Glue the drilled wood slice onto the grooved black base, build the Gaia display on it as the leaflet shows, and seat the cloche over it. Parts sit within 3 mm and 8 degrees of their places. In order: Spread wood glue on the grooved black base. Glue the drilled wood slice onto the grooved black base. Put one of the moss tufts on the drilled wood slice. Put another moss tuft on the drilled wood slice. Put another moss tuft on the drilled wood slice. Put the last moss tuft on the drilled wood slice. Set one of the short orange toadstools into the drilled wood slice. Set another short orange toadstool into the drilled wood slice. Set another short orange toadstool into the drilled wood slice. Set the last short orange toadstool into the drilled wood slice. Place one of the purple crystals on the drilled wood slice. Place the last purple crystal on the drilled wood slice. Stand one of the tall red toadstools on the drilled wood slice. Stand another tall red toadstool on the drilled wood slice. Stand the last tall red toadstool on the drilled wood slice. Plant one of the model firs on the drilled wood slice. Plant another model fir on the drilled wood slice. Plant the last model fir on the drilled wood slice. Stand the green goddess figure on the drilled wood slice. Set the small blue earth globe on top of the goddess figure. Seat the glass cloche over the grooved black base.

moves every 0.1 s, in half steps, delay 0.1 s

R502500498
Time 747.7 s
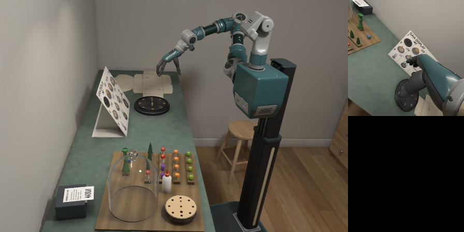C530 R501659647500600500404500471096t515488623i521606624m504606625r487607622l472604602e596594692

B499501505
B497504517
R500498496 B493507535
B489510552
B486513564
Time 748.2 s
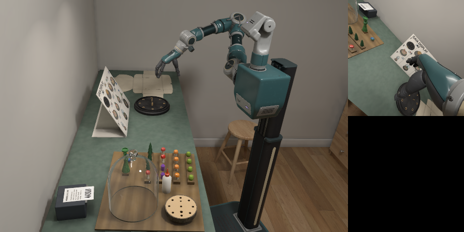C530 R499659639500600500406500465096t515488623i521606624m504606625r487607622l472604602e593595690

B485514571
B485514572
B486513569
B488512560
B491510547
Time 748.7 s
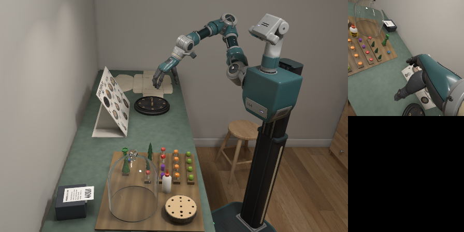C530 R498659607500600500417500444096t515488623i521606624m504606625r487607622l472604602e577595679

B494506530
B497502513
hold
hold
hold
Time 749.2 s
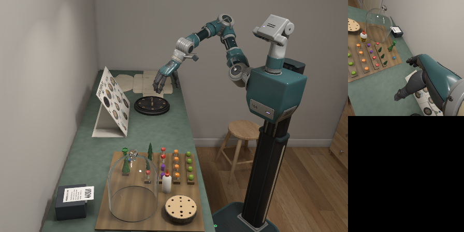C530 R500659597500600500422500438096t515488623i521606624m504606625r487607622l472604602e572595673

hold
E497500
E479500
E450500
E424499
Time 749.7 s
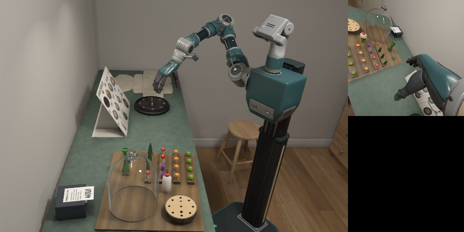C530 R500659597500600500422500438096t515488623i521606624m504606625r487607622l472604602e572595673

E416499
E432499
hold
hold
hold
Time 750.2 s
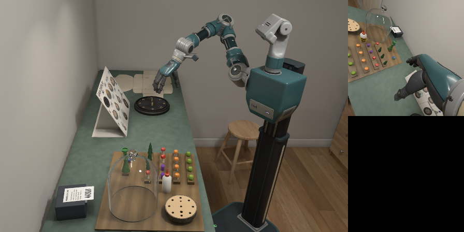C530 R500659597500600500422500438096t515488623i521606624m504606625r487607622l472604602e572595673

hold
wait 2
R500502496
R499510482494504498500t500506501i500494501m500494500r500494500l500496502
R498520464488508495500t500511501i500489501m500488500r500488500l500491504
R495534442480512491500t500511501i500488501m500488500r500488500
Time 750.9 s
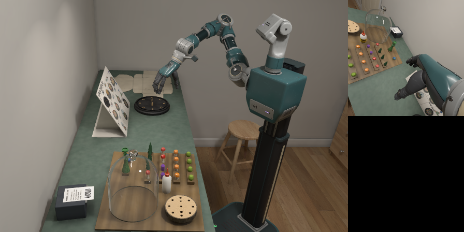C530 R500660595501600497421499439096t515491624i521602625m504603625r488603622l472602604e571595673

R492546423473514488500t500512500i500488500m500488500r500488500
R490560403465520486500t500512500i500489500m500488500r500488500l501494503
R490568391461522486500t500503500i500499500m500499500r500495500l501494503e397546478
R495572386459524486500t500513500i500494500m500496500r500494500l501490502e386606493
R497570386459524486500t500504500i500496500m500496500l500493501e390666504
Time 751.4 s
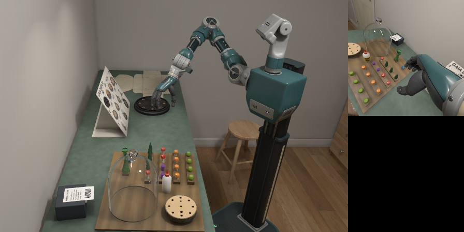C530 R497674572510595471412494453067t515506624i521588626m504588625r488586622l473591609e552598667

R498566392461522486500i500497500m500495500e406704499
R500562398463522486500t500502500i500499500m500499500
R504562396463522488500t501513499i500494500m500498500e454722459
R507568386461524486500t500502500i500498500m500499500e474714436
R513568385461522486500t500496500i500501500
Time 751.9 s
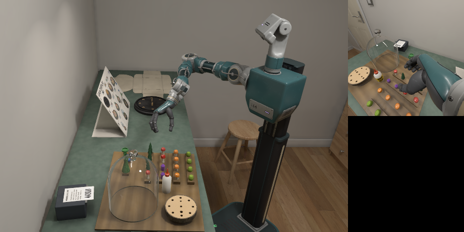C530 R497690545513578439404494473048t516518624i521580626m504583625r488583622l472585609e531648664

R518566395463522486500i500503500
R523554415469518490500
R522542435476514493500
R516528459484510495500
hold
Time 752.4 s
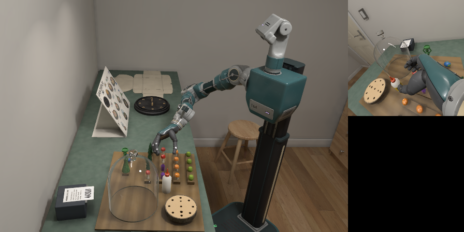C530 R501703521509558419401500488056t515512624i521582626m504583625r488583622l472585609e535688645

hold
R502498500
hold
R502500496t500502500i500498500m500497500r500498500l500498500
R503512484t500504500m500499500
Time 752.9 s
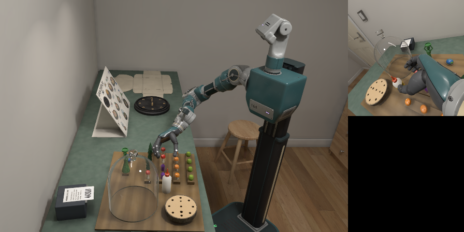C530 R501704520508556418401500490056t515512624i521582626m504583625r488583622l472585609e537693643

R504526470t500501500m500498500l500498500
R505546450
R504560438500502500500t500499500e515548441
R505568440e519546441
R505564452500502502500e521538453
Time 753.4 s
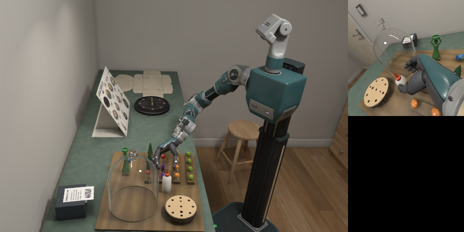C530 R502714510508556418400500490052t515513624i521581626m504581625r488581622l472583609e539700633

R506554468e522528469
R505540482
R502522492
hold
hold
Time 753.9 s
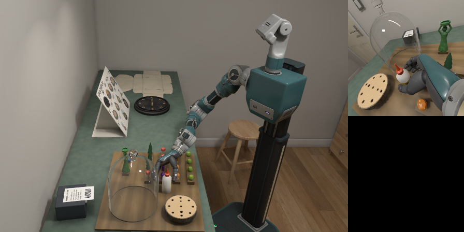C530 R502725504507556417400500491052t515513624i521581626m504581625r488581622l472583609e544707626

hold
hold
hold
R504496500
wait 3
Rt500505500i500495500m500495500r500495500l500495500
hold
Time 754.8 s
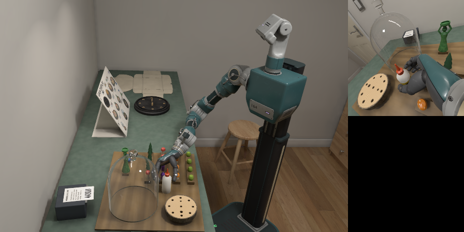C530 R502725504507556417400500491052t515513624i521581626m504581625r488581622l472583609e544707626

Ri500495500m500495500r500495500l500495500
Rt500504500i500494500m500495500r500495500l500495500
Rt500504500i500494500m500495500r500495500l500495500
Rt500504500i500494500m500495500r500495500l500495500
Rt500499500i500498500m500495500r500495500l500495500
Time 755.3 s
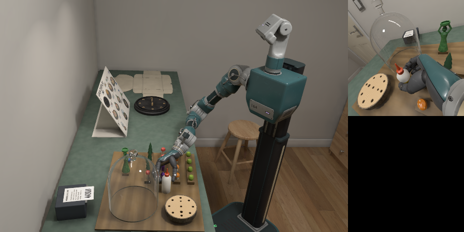C530 R502725504507556417400500491038t515519625i521572626m504573625r488573622l472574609e544707626

Rt500503499i500497499m500499499r500493500l500494500
Rt501512498i500493498m500498499
Rt501521496i500490498m500497499
Rt501522495i500489498m500495499
Ri499488497m500494498r500499500l500499500
